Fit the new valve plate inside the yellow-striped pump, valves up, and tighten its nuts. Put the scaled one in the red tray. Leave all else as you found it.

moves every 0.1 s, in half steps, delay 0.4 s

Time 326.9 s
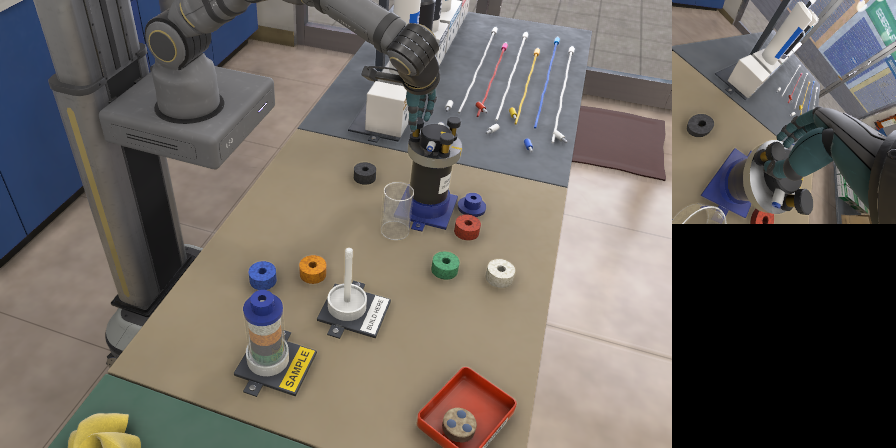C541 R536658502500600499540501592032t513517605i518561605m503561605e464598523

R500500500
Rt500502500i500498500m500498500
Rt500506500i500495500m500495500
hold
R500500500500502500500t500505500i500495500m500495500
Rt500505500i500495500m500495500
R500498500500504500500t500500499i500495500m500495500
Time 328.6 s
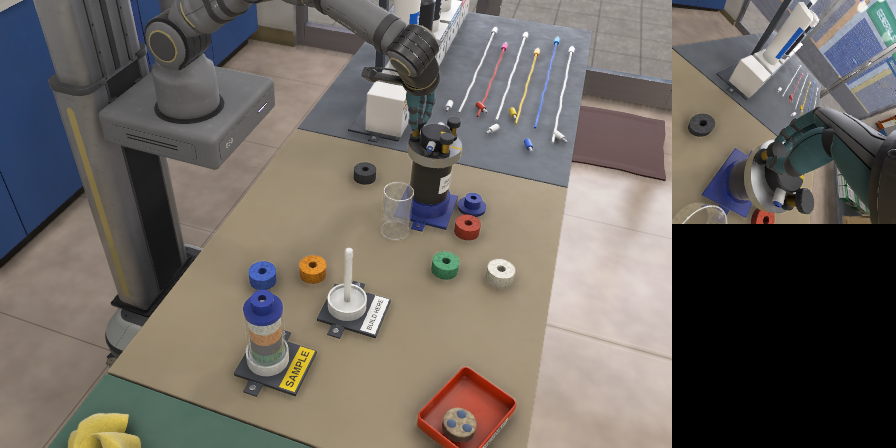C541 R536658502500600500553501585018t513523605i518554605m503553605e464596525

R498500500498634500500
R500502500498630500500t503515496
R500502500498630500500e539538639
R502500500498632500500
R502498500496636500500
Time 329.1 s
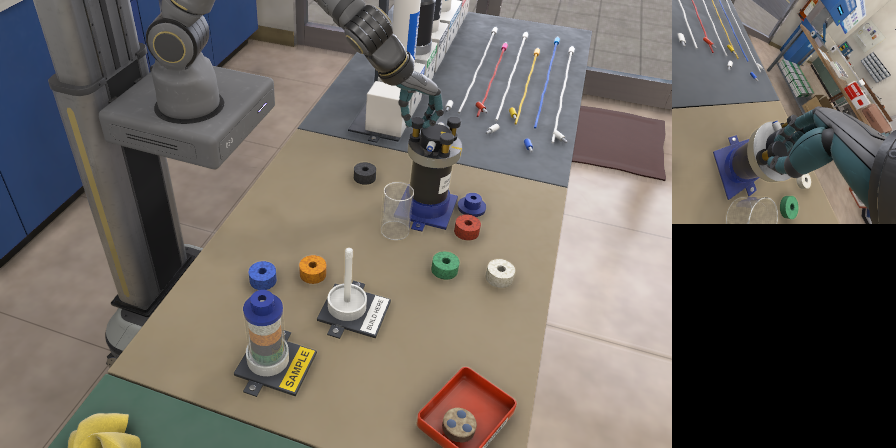C541 R535658502499600500600501502017t511524604i519554605m503553605e451581540

R502496500496638500500t503514496i498488496m501495498
R502498500496640502500
R502498500496640502500
R502500500496642502500
R500500500498630502500
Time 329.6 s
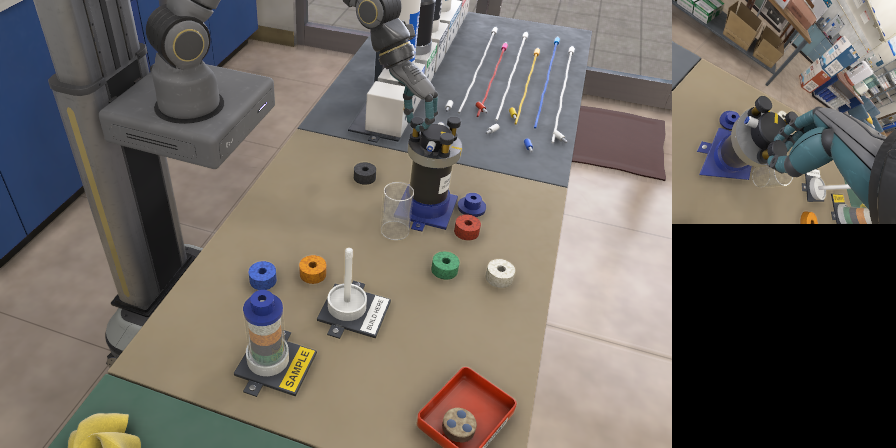C541 R535658502500600502560502420017t512525604i519555606m503553605e458589566

R500500500498610502500
R498500500500578502500
R498500500500544502500
hold
Rt504510497i499491497m500496499
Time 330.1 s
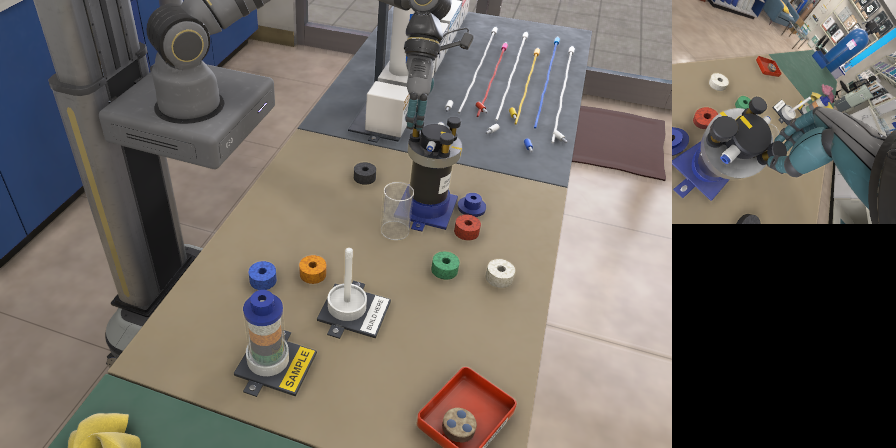C541 R536658502501600500464500407017t511524604i518554605m503554605e475613568

hold
Rm500497499
Rt502508498i499493498m500498499
R500498500t500503500i500498500m500499500
Rt499500500i500501500m500501500
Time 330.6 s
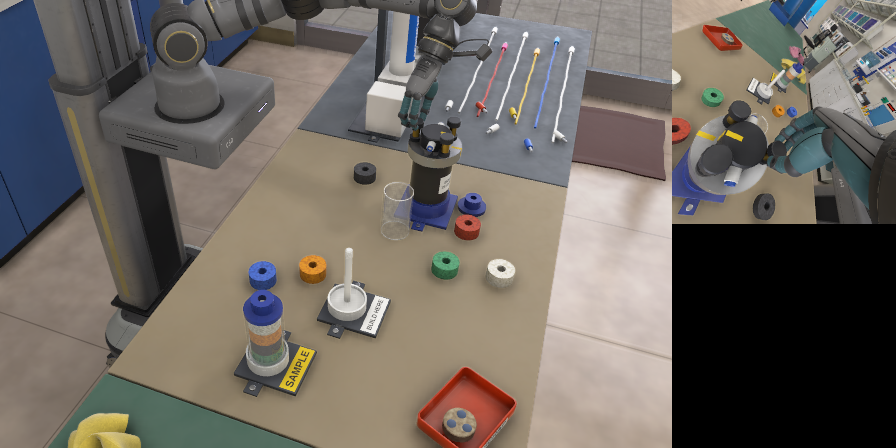C541 R536658502500600499434500425017t512524605i518555605m503553605e480619557

R500498500500496500500t499499500i500501500m500502500
R500500500500490500500t500498500i500501500m500502500
R500500498500470500500t500497500i500502500m500503500
R500498498500448500500t500494500i500505500m500506500e477480564
R500498500500416500500i500506499m501506500
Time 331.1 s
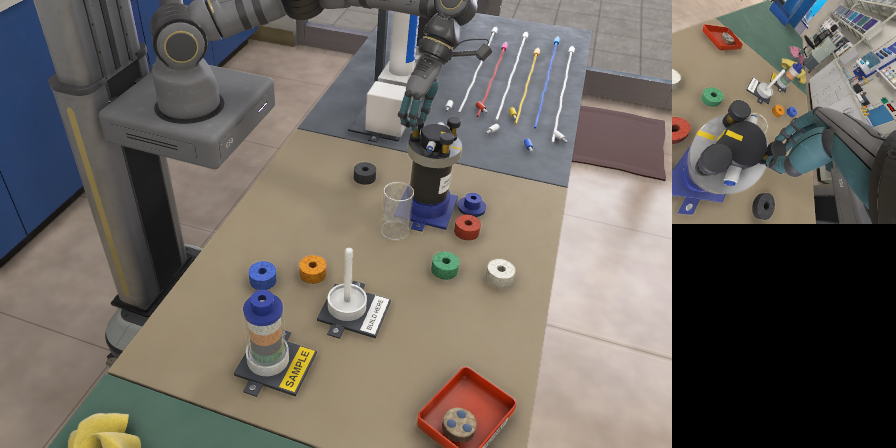C541 R536658502500600499434500425020t513523605i518556606m503554605e480619557

R498498500500390500500i500503500
R498498500500374500500t500499500i500501500
R496500500500366500500
R496500498498366500500
R496502498498366500500
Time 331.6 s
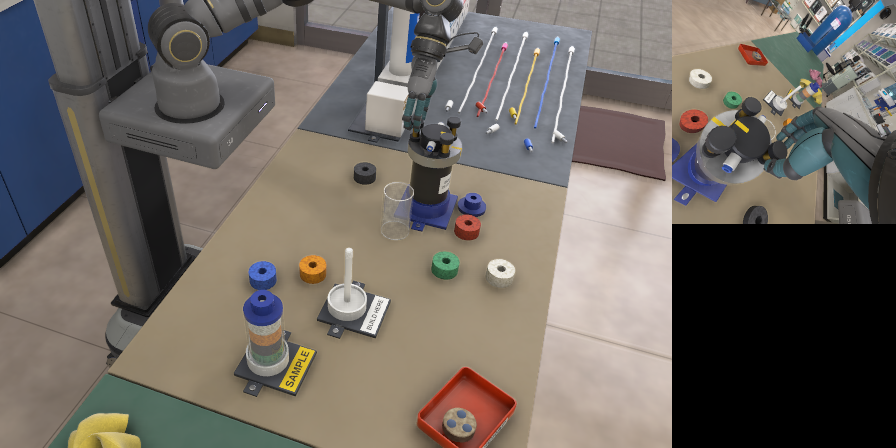C541 R536658502500600500463500407031t513518605i518562605m503560605e477615566

R498504498500366500500
R500502498500366500500e426402351
R500500500500364500500
R502498502498364498500i500499500
R502496500500364498500
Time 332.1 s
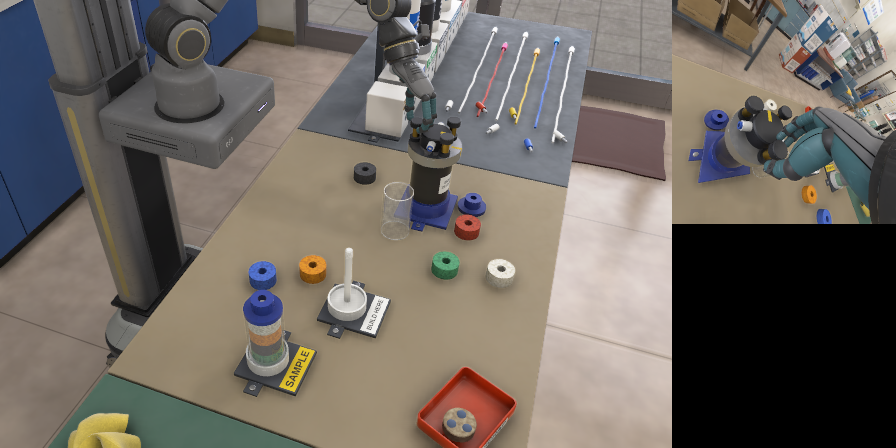C541 R535659502500600501555501416032t513517605i518562606m504562605e461594571

R504496500500364498500
R504496496502364498500e549544423
R502498496504362498500
R500500496504362500500
R498500496504366500500
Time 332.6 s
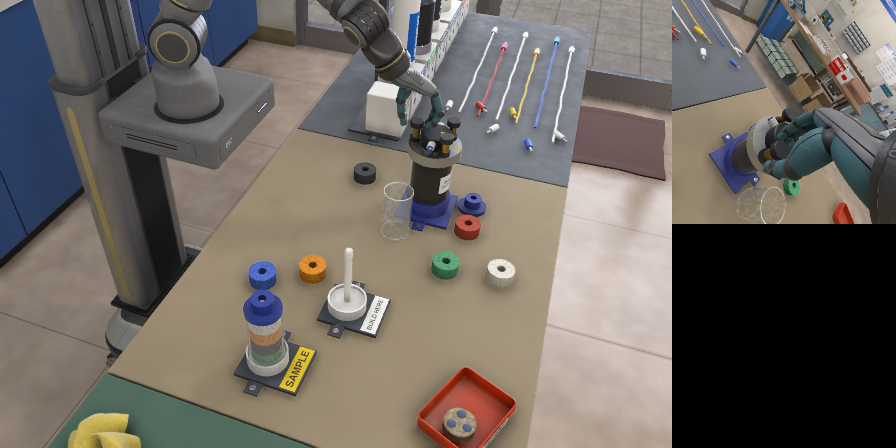C541 R535658503499600499600501498032t513517605i517561605m504561605e449580542

R496502496502384500500
R496502498502406500500
R498502498502442500500
R498500500
hold
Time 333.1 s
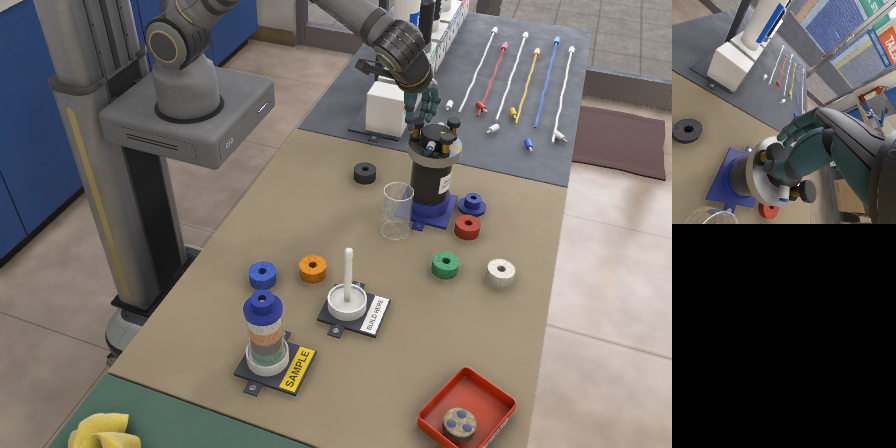C541 R536658502500600499557501582032t513517605i517561605m504561605e461593527

R498500500500498500500
hold
hold
R500498500t500506500i500495500m500495500
R502498498
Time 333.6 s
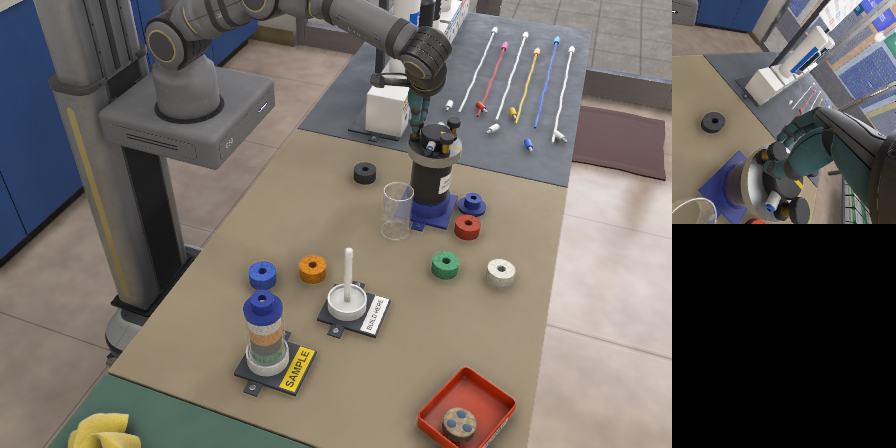C541 R535658502500600500526500597032t513517605i517561605m504561605e467604520

R502498498500502500500t500506500i500495500m500495500
Rt500505500i500494500m500495500
R500498500500504500500t500500499i500495500m500495500
R500498500500506500500i500499500m500495500
R498500500500514500500m500495500
R498500498500528500500t500502500i500497499m500500499
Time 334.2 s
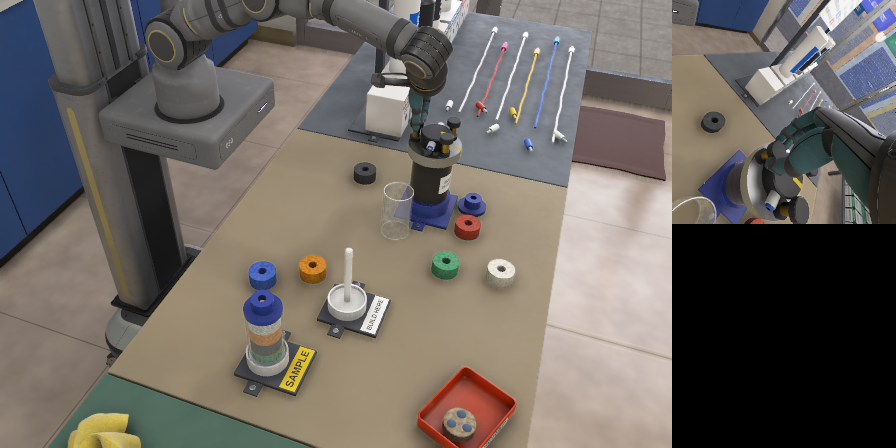C541 R536658502500600500526500597022t513522605i517556605m504557605e468605520

R498500500500564500500t500508499i500493498m500499499e468438535
R500498498500600500500t501513497i500490497m500498498
R498498500500626500500i500491498m500496499
R498498500500636500500
R498500500500640500500t502513497i499491498
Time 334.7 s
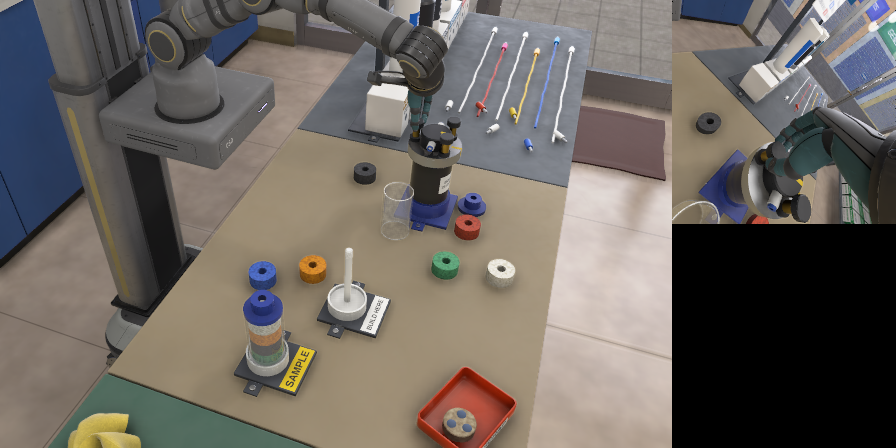C541 R536658502500600500536500593020t513521604i518555606m504553605e466602521

R498500500500640500500t503515496i499490497m500496498
R498500500500636500500
R498502500498632500500t504515496i499489496e486482593
R498504502498630500500m500495498
R500502502498630500500
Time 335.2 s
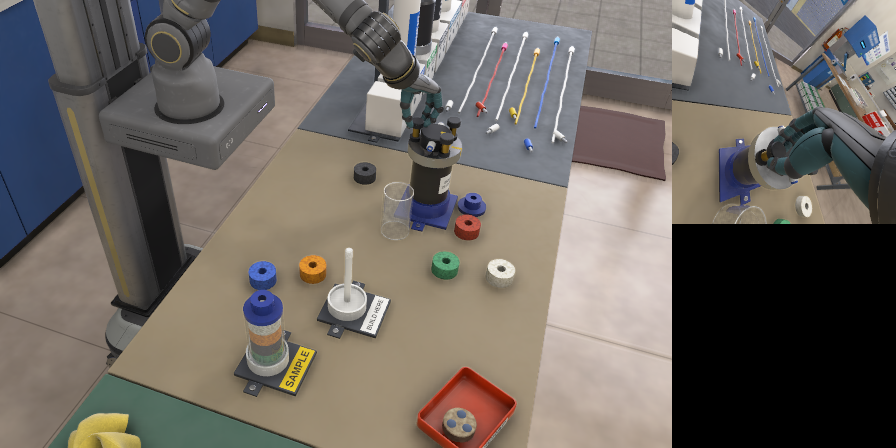C541 R536658502499600500596501528017t511523604i518553606m504552605e454585534

R500500500498632500500
R502498500496636500500
R502496502494638501500e588636614
R502498502496640502500
R504498502496640502500
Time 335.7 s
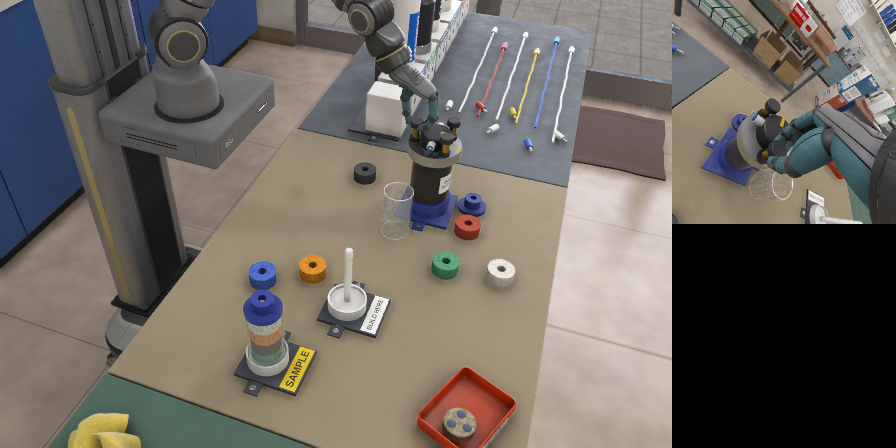C541 R535658502500600502578502437017t512524604i518554606m503553605e452582554

R502500502498640502500
R502500500498626504500
R500500500500606504500
R500500500500572504500
R500500502500538502500t505514496i499488496
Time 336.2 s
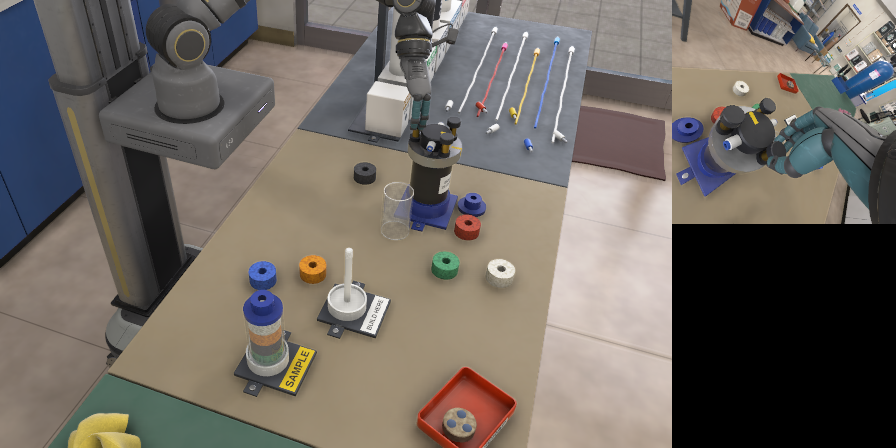C541 R536658502501600501489501401017t512524604i518554606m503552605e469606573

hold
hold
hold
Rt504512496i499489496
Rt502506499i500495499m500498500
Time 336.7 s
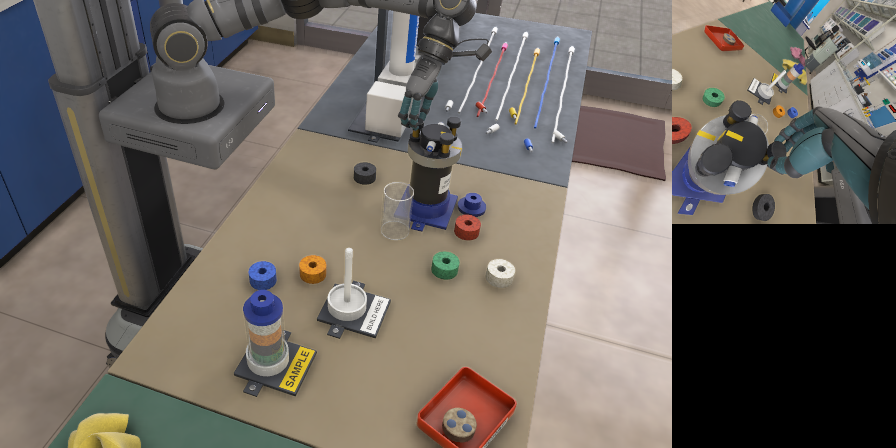C541 R536658502500600499434500425017t512524604i518554606m503553605e480618557

R502500500502494502500t500499500i500501500m500501500
R502500500502488502500
R500500500502470502500t500498500i500501500m500502500
R500500500500446500500t500498500i500501500m500502500
R500498500500414500500t500496500i500503500m500504500e456458590
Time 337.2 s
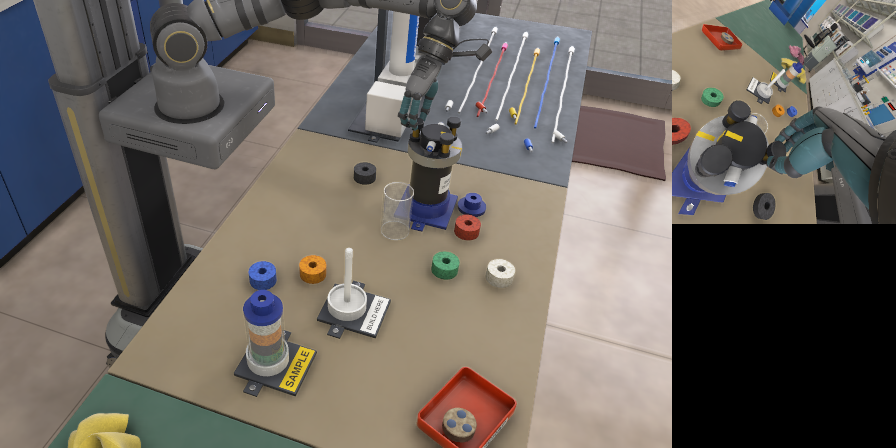C541 R536658502501600499434500425018t512524604i518555606m503553605e480618557

R500500500500390500500t500495500i500506499m501507499
R498500500500374500500m501507499
R496500498498368500500i500503500m501504500
R496500498498366500500
R496502498498364500500i500499500
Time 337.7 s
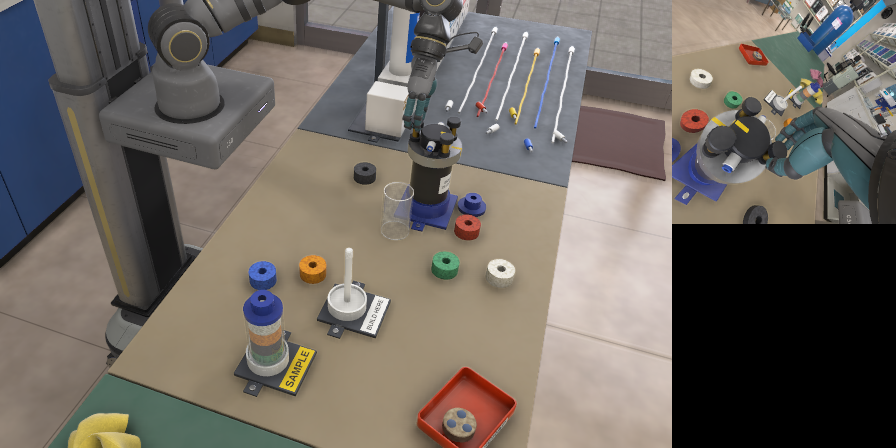C541 R536658502500600501464501407025t512520604i518558606m503557605e476614565

R498504498500364500500t501500500m500499500
R498502498500366500500
R500498502500368500500
R502498502498368498500
R504496500500368498500e495500397
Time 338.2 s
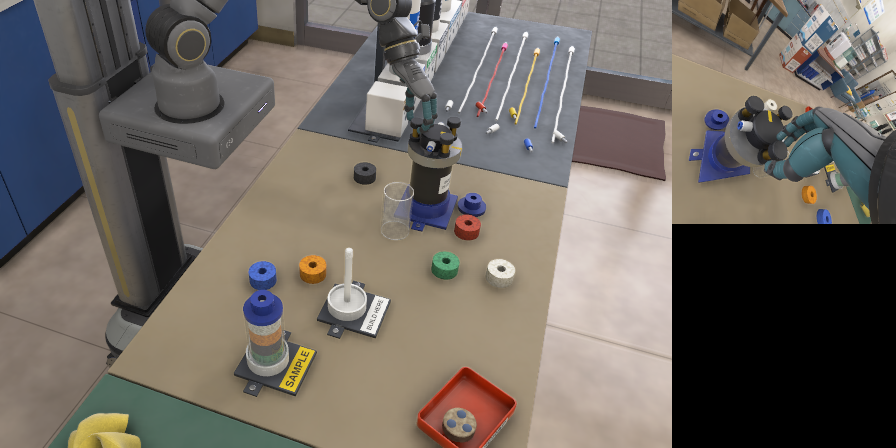C541 R535659502499600501555501417032t512517604i518562605m504562605e460593570

R504496498502366496500
R504496496502364498500
R502498496504364498500
R500500496504364498500
R498500496504366500500
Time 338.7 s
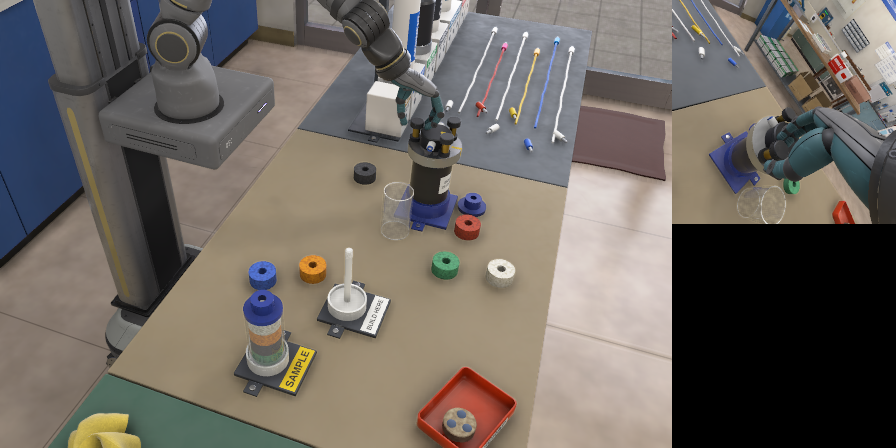C541 R535658503498600499600502497032t513517604i518561605m504561605e449580542

R496502496502382500500
R496502496502402500500
R496502498502438500500
R498500500502468500500
hold
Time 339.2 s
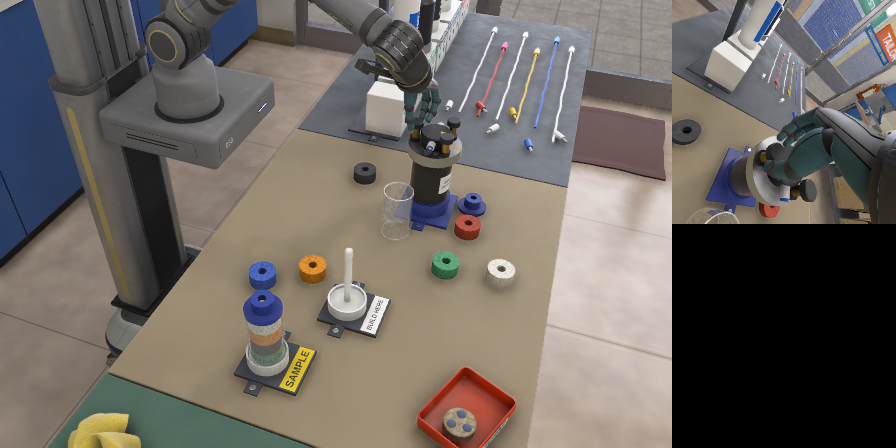C541 R536658503500600499558501581032t513517604i518561605m504561605e460592526

hold
hold
Rt500502500i500498500m500498500
R500498498500502500500t500505500i500496500m500495500
Ri500496500
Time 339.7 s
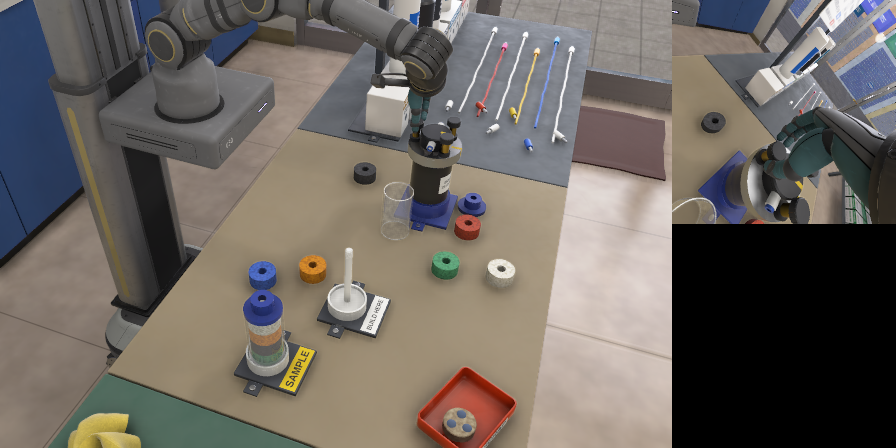C541 R535658502500600500525500597032t513517604i518561605m504561605e467604519

R500498498500502500500t500504500i500496500m500495500
R500498500500504500500t500504500i500496500m500495500
R500498500500506500500t500504500i500496500
R500500500500514500500t500499500i500495500m500495500
R500500500500528500500i500501500m500495500
R500500500500564500500t500506498i500497499m500499499e466438534
R498500498500600500500t501513497i499495498m500499499
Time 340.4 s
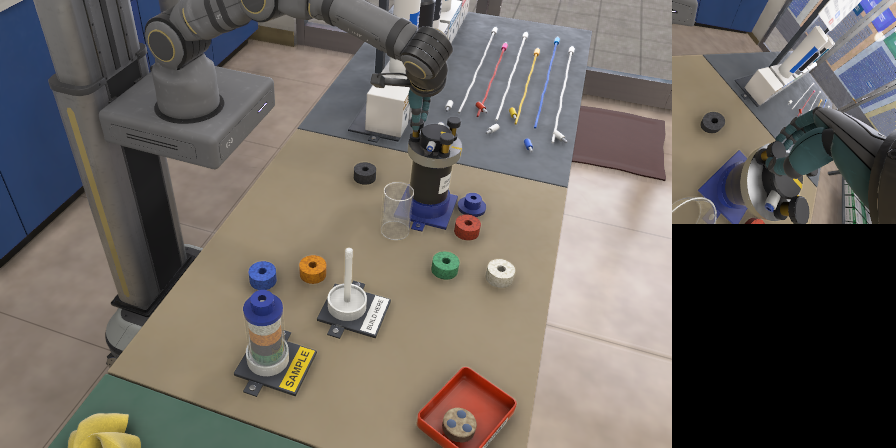C541 R536658502500600500527500596021t513522604i518556605m504555605e467604519

R498498500500626500500t501513497i499494498
R498498500500638500500i499494498m500498499
R498498502500640500500t502513497i500492498m500497499
R498500502500640500500t503514496
R498500502498636500500t503515496i500491498
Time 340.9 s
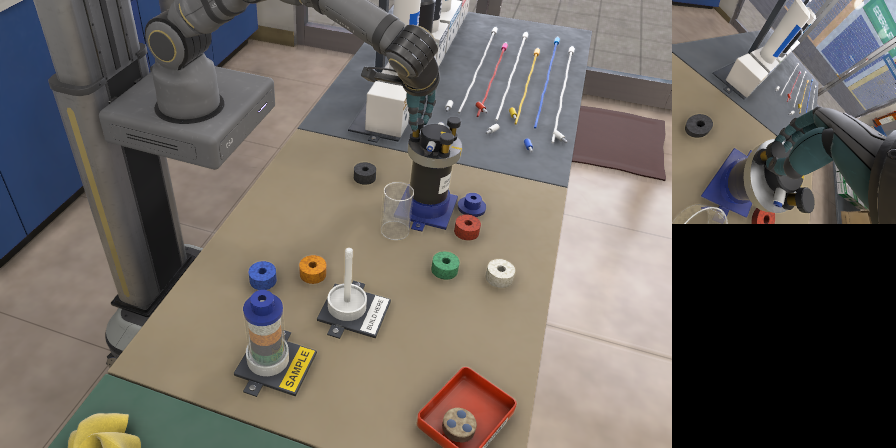C541 R536658502500600500555500583019t512522604i518554605m504552605e462596524

R498502502498632500500m500496498e485482595
R500502502498628500500t503513496i499490497m500495498
R502502502500626500500
R502500500498628500500
R502498500496634500500
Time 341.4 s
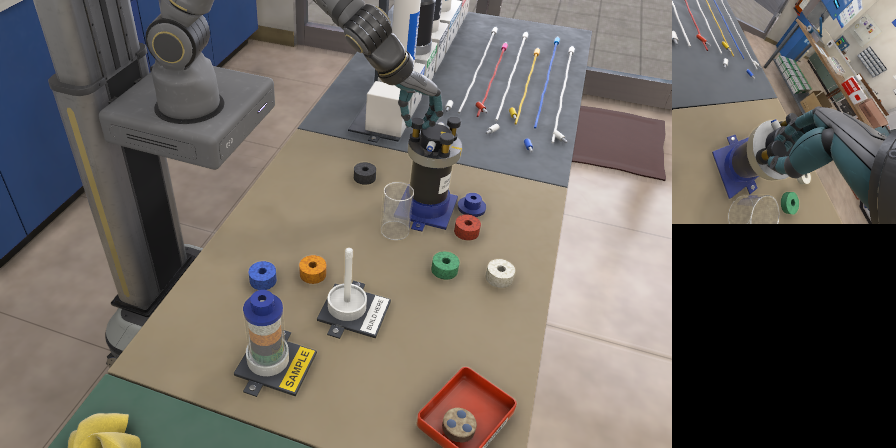C541 R535658502499600500600501498017t512525604i518555605m503553605e449581539

R504496500494638501500
R504496502494640501500
R504498500496640502500
R502498500498640502500
R502500500498628502500
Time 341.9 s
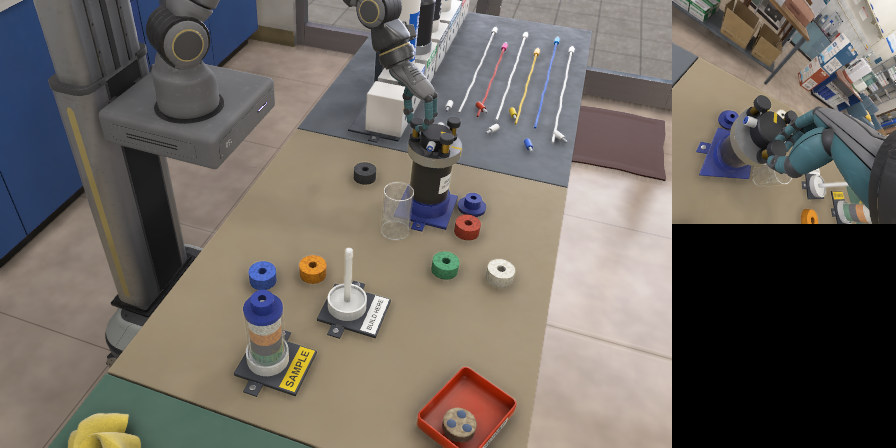C541 R535658502500600502558502418017t513524604i518555605m503553605e457588565

R500500500498608502500t505514496
R500500500500576504500
R500500500500542502500
hold
hold
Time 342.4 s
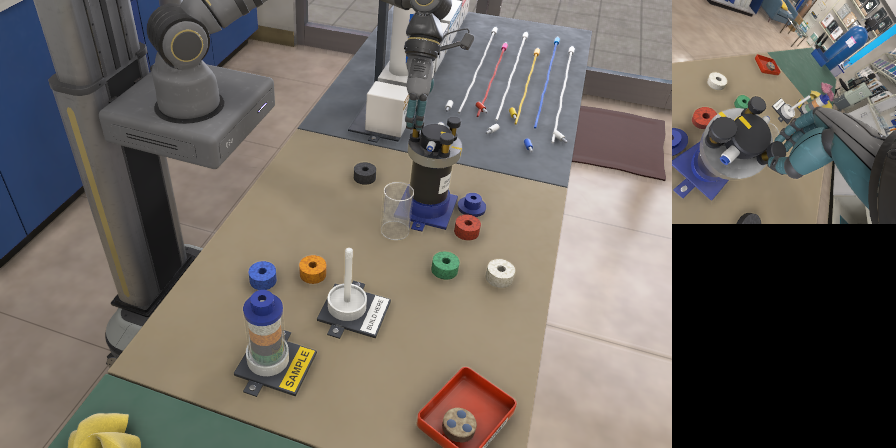C541 R536658502501600501462501407017t511524604i518554605m503553605e475612567

hold
Rt504513496
R500498500t502506499i500495499m500498499
R500498500500496502500t500499500i500501500m500501500
R500498500500494502500
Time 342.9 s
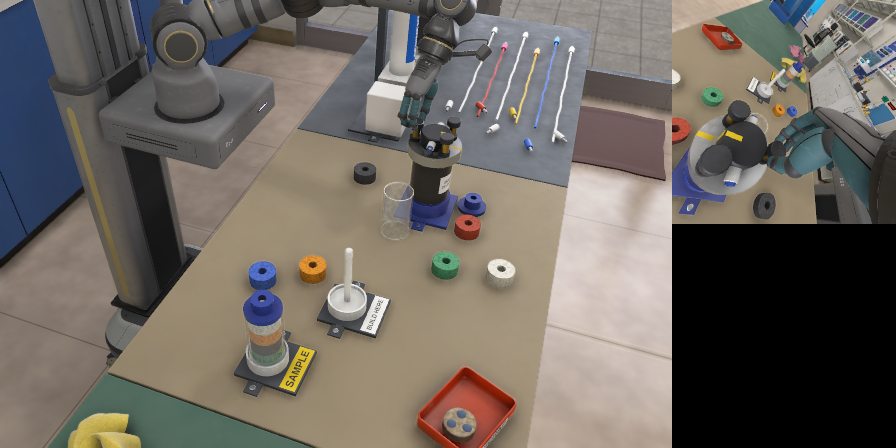C541 R536658502501600500434500425017t512524604i518554605m503553605e480617557

R500500500500488502500t500498500i500502500m500502500
R500500500502472502500t500498500i500502500m500502500e488492535
R500500500502448500500t500497500i500503500m500504500
R500498500502416500500t501495500i500504500m500506500
R498498500500390500500t501496500
R496498500498374500500
R496500500498366500500e418402533
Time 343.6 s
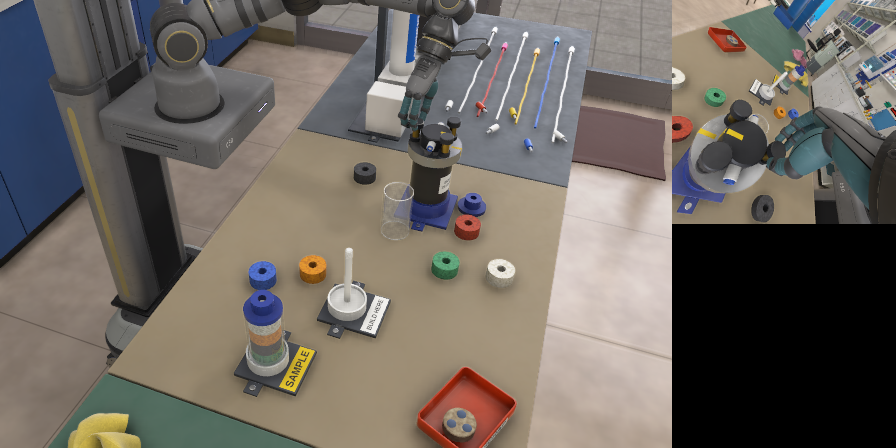C541 R536658502500600500439500421022t512522604i518557606m503555605e479617559

R496502498498364500500
R498504496500366500500
R498504496500368500500
R498502498500370500500
R500500500500370500500i500501500
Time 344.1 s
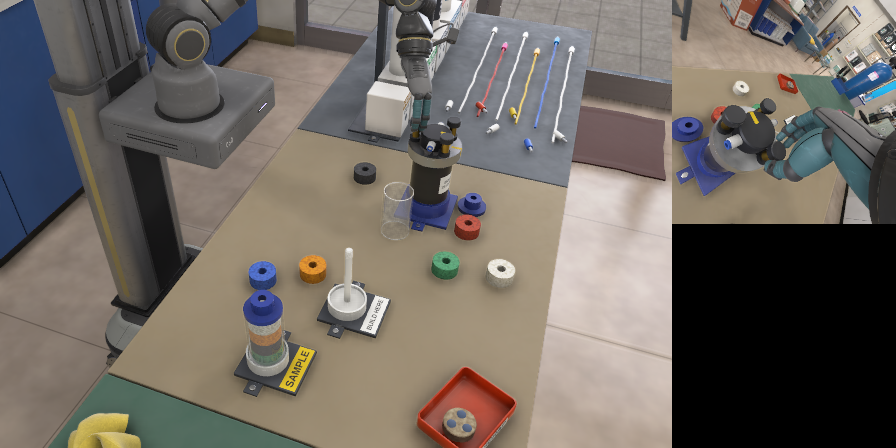C541 R536658502500600501509501400031t513517604i518561606m503561605e467602573

R502498502500370498500
R504496500500368498500
R506496499500366496500e522522414
R504496496502364496500
R504498496504364498500
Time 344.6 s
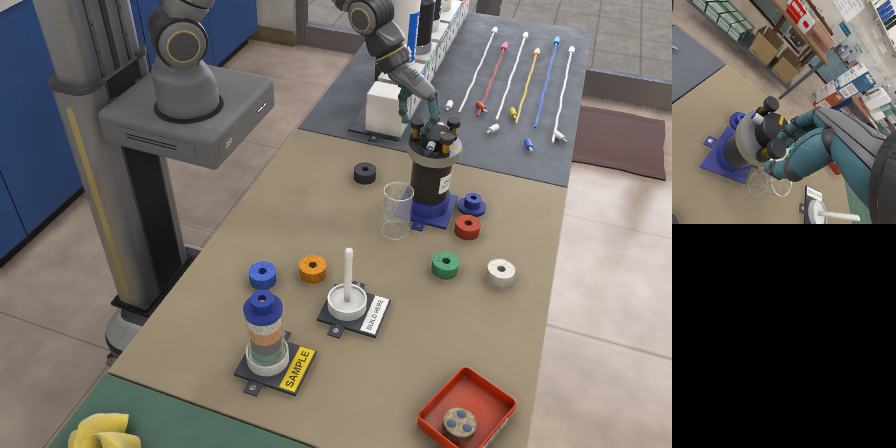C541 R535659502499600501587502450031t513517604i518561605m503561605e451581551

R502500496504364500500
R500502498504366500500
R498502498502380500500
R496502498502400500500
R496500498502434500500
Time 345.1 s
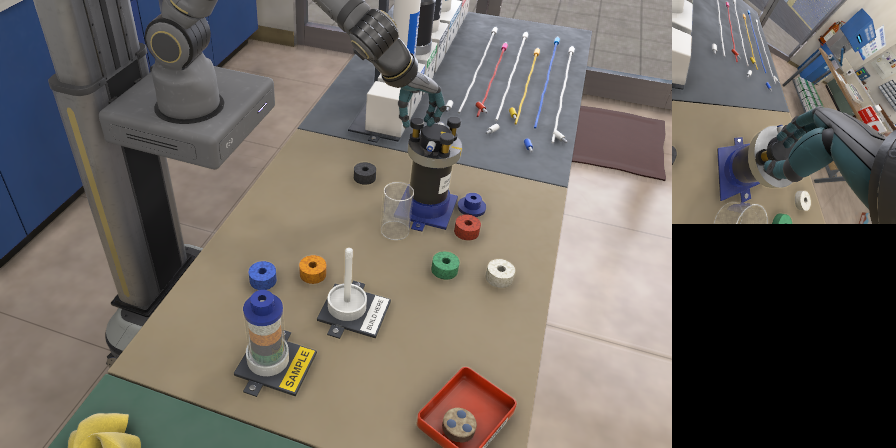C541 R536658502500600499590501543032t513517604i518562605m503561605e454585532

hold
hold
R500500500500498500500
hold
hold
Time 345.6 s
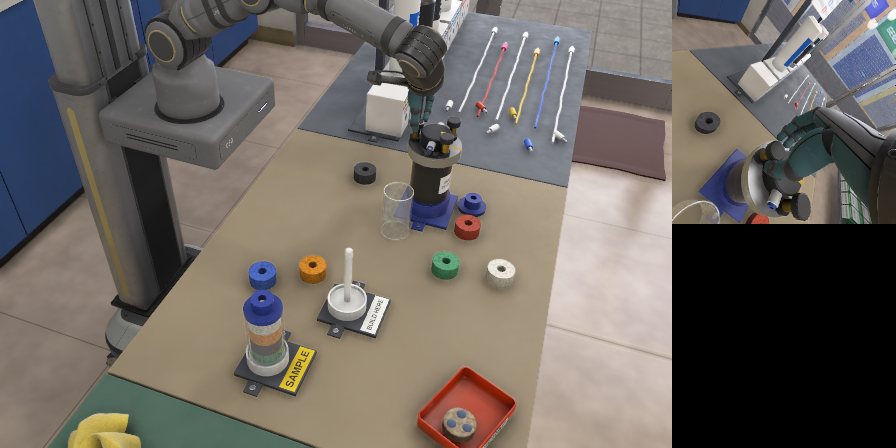C541 R536658502500600499531500595032t513517604i518562605m503561605e466603520

Rt500504500i500496500m500496500
Rt500505500i500495500m500495500
Ri500495500
R500500500500502500500t500504500i500495500m500495500
R500500500500504500500t500503500i500495500m500495500
R500498500500506500500t500499500i500495500m500495500
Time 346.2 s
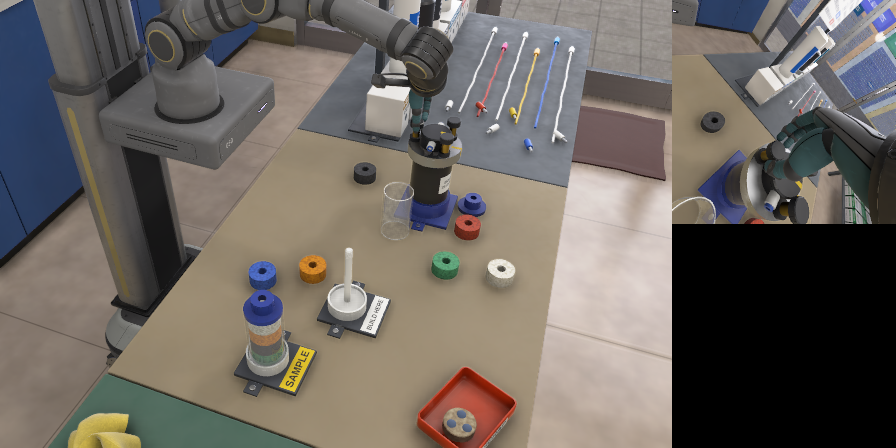C541 R536658502500600500526500597029t513519604i518560605m503559605e467605519

R500498498500514500500i500500499m500495500
R498498498500528500500m500495500
R498500498500564500500t500501500i500498500m501500500
R498500498500602500500t501510498i499492498m501497498
R498500498500628500500t502518495i499486497m501495497e432402569
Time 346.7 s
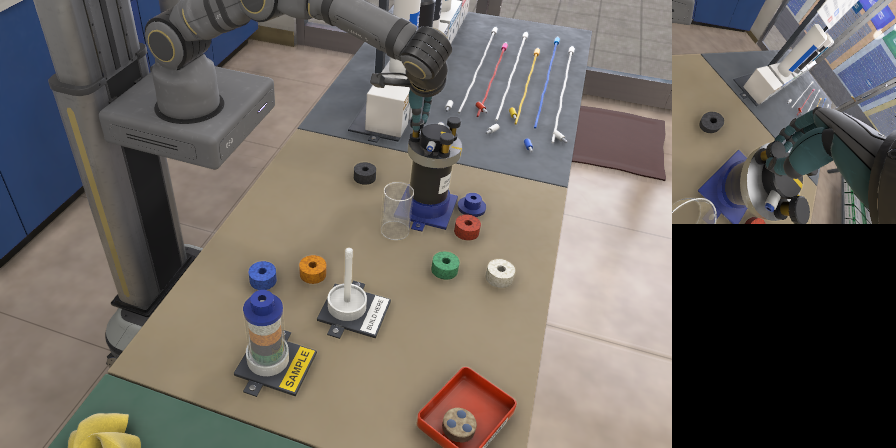C541 R536658502500600500528500596020t513521605i518555606m503552605e467604519

R496498500500638500500t503523492i499484494m500492496
R496498500500642500500
R496500500500642500500t504522492i499484494
R496500500498636500500
R496500502498630500500t504521493
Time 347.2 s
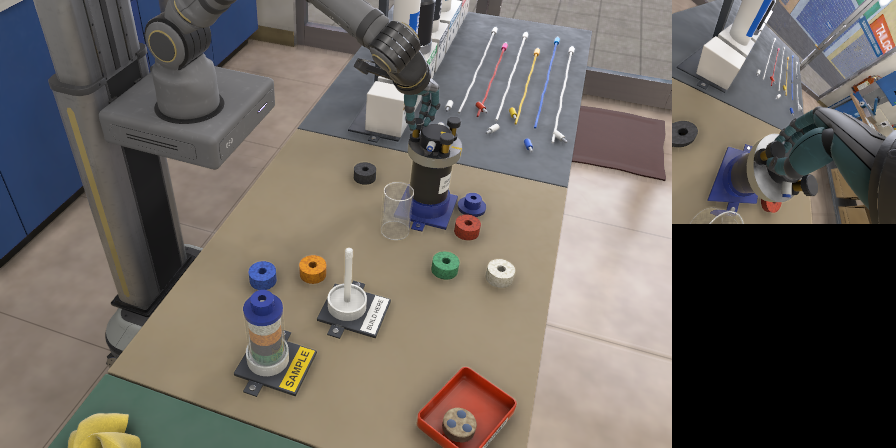C541 R536658502500600500577500564017t512523604i518553605m504551605e459591526

R498502502498626500500
R498502502500626500500e541534637
R500500502498630500500
R500498502496636502500
R502496504494640501500
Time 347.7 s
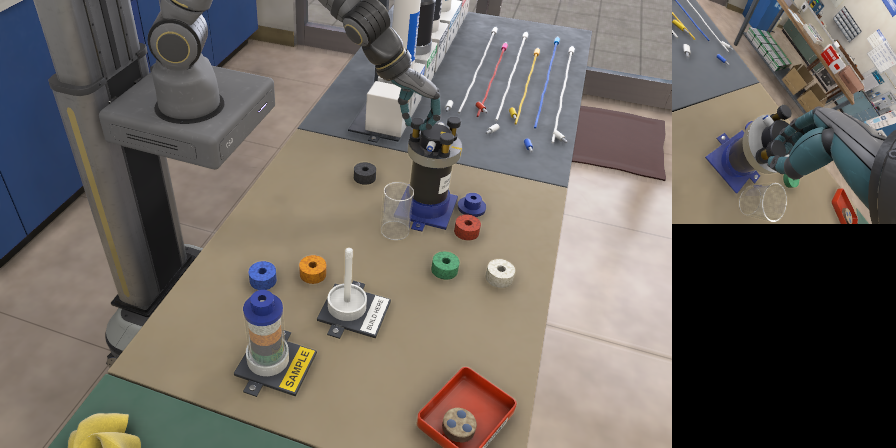C541 R535658502499600500595501470015t512524604i518554605m503551605e449580542

R502498504496642502500
R502498504496634502500
R502498504496620502500
R502500504498602502500
R500500502498588502500
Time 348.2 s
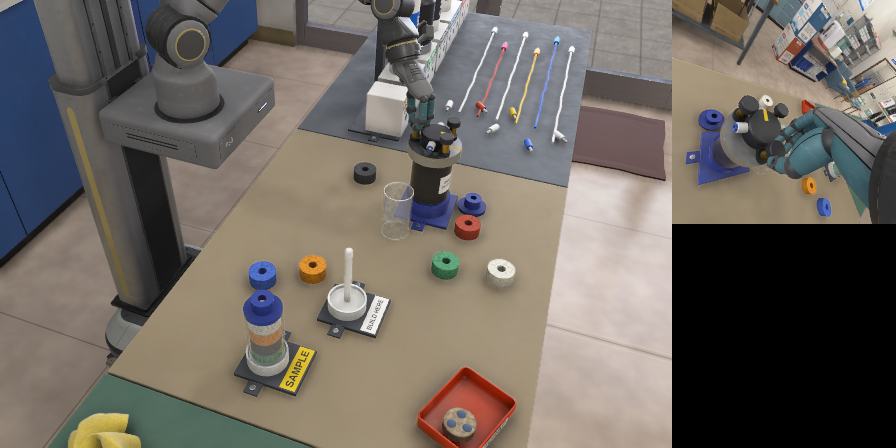C541 R535658502500600502529502404016t512524604i518554605m503550605e461594570

R500500502500572502500t507521493
R500500502500556502500
R500500502502538502500
Rt510521493m501492497
R500498502502508500500
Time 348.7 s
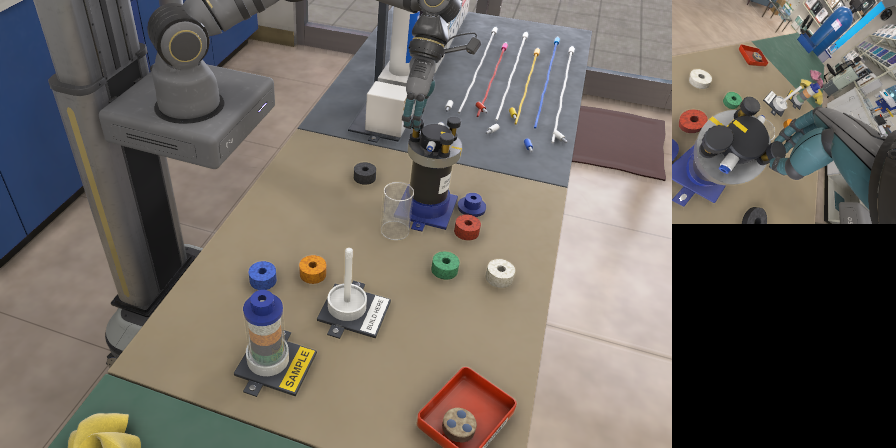C541 R535658502501600499452500412015t508524604i518553605m503551605e476613566

hold
hold
Rt508516495i499487495m500494497
Rt503505499i499496499m500498499
Rt500499500i500501500m500501500
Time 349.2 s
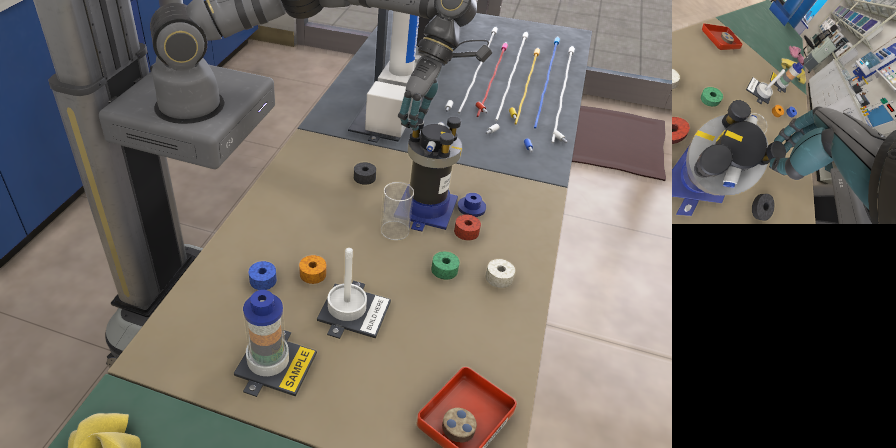C541 R535658502500600500434499425015t509524604i518553605m503551605e480617556

Rt500499500i499501500m500501500
Rt500498500i500502500m500502500
Rt500497500i500502500m500502500
Rt501494500i500505500m500507500
Rt502490500i499511499m500512499
Rt503486501i499515499m500516500
Rt503488501i499513500m501514500
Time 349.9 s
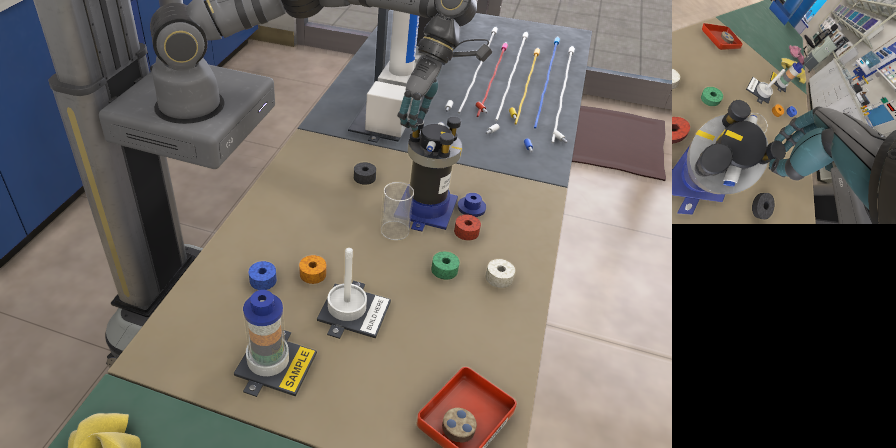C541 R535658502500600500434500425020t508522604i519556606m503554606e480617556

hold
Ri500503500
Rm500501500
Rt501499500
R500496498
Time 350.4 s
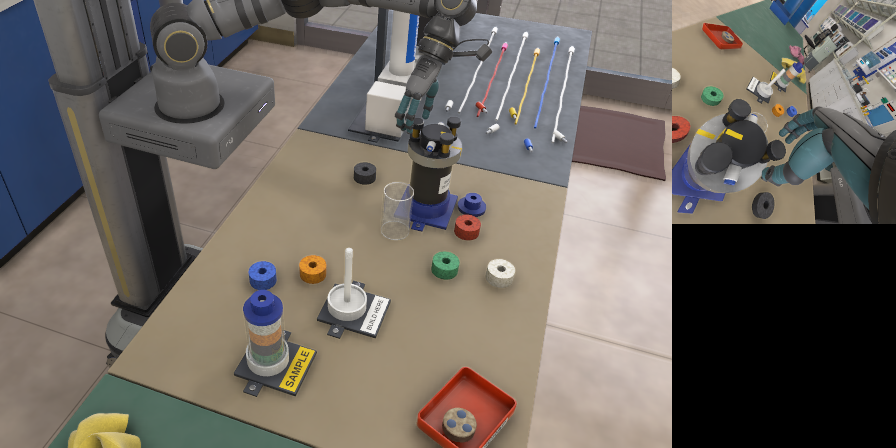C541 R536658502500600500434500425051t511508605i518572605m503571606e480617556

R500484498
R498470500500496500500
R494456501496482496500
R489448505491462491500
R483442506485440486500e440440608
R477440508481422486500
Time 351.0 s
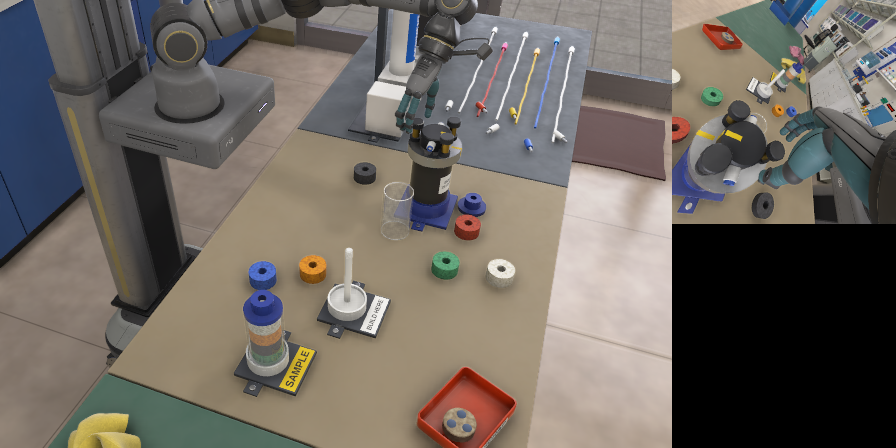C541 R536657502500600500434500425055t513505605i518573605m504573605e480617556

R473440507478414483500
R473440507476410483500
R473444507478412483500
R475448505480418484500
R479460504483432486500
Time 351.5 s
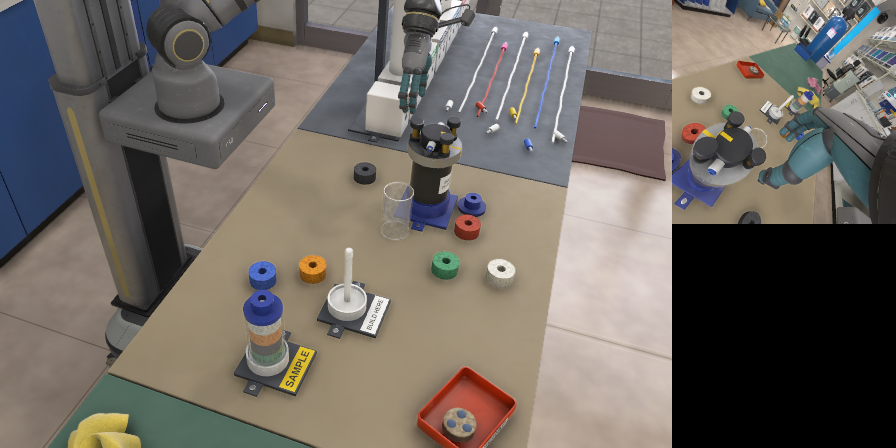C541 R533646503509599493465497406055t513505605i518573605m504573605e471608571

R486472502487450489500
R492484499493470493500
R498492498496486498500
hold
hold
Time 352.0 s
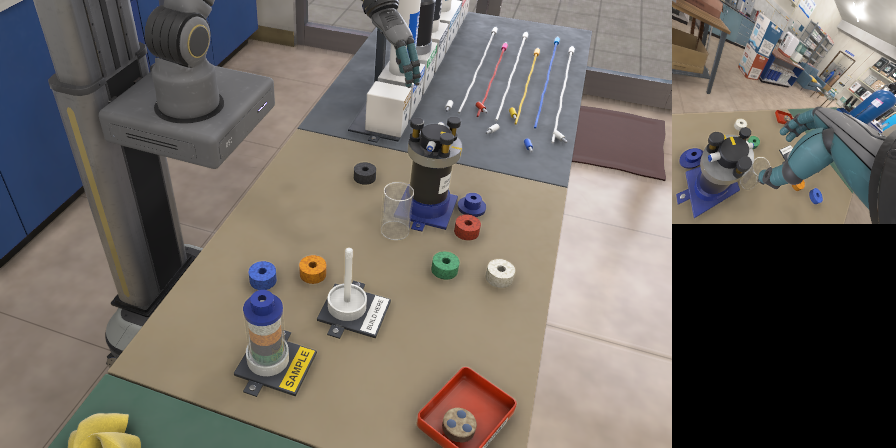C541 R529635505526596489522483404055t513505605i518573605m504573605e447590581

hold
hold
hold
hold
hold
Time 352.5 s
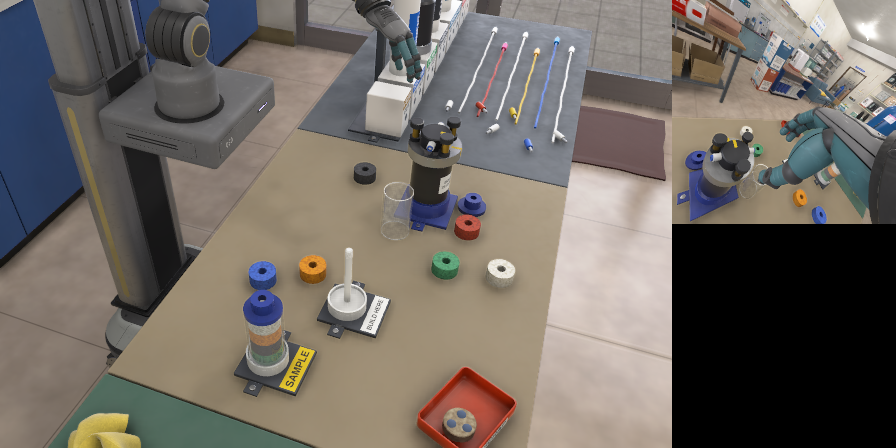C541 R528633505529595489530480407055t513505605i518573605m504573605e442586580

hold
hold
hold
hold
hold
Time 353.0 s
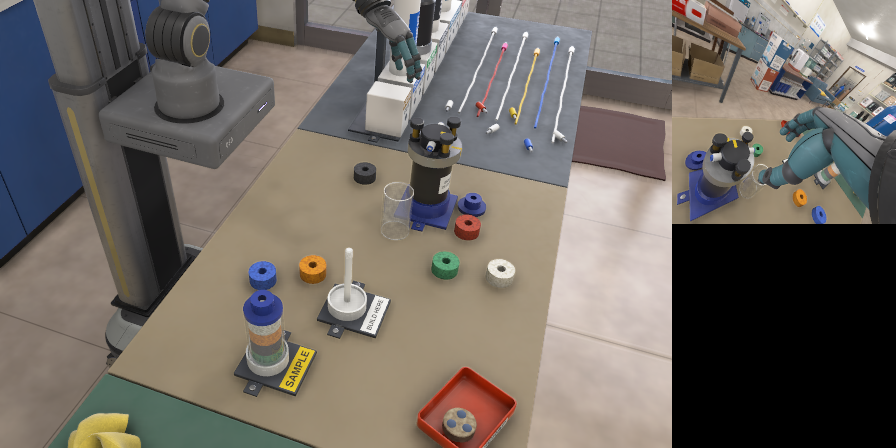C541 R528633505529595489530480407055t513505605i518573605m504573605e442586580

done
